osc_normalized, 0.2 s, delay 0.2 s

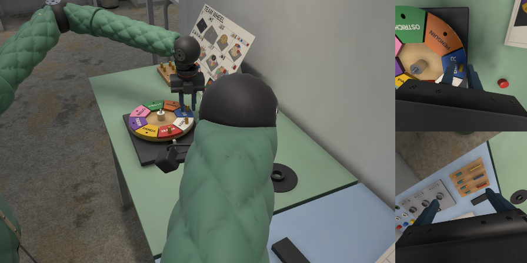R 598 -266 287, 0 0 -100, 11 99 0, 110. L 695 404 69, 0 0 -100, 99 -14 0, 28. Base. Camera 474 -559 706, 20 77 -60, 97 -26 -1

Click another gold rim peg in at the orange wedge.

[0.000, 0.000, 0.000, 0.000, 0.000, 0.000, -1.00, 0.004, 0.049, 0.104, 0.000, 0.000, 0.000, 0.49, 0.000, 0.000, 0.000]
